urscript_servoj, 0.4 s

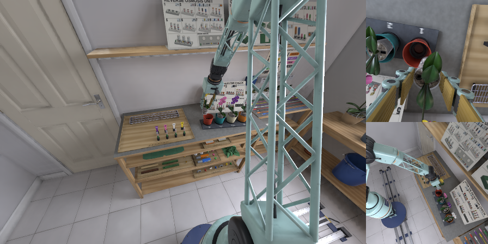R joints 15 34 105 8 27 -16, 839 -199 202, 27 -1 -96, 10 100 2, 55. Torso joints 155. Camera 62 189 744, 74 -18 -65, -24 -97 0
servoj([0.2658, 0.5877, 1.8247, 0.1344, 0.4679, -0.2774])
rq_move(175)
set_torso([0.155])

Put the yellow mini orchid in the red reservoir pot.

servoj([0.3044, 0.6005, 1.8353, 0.1193, 0.4521, -0.2949])
rq_move(184)
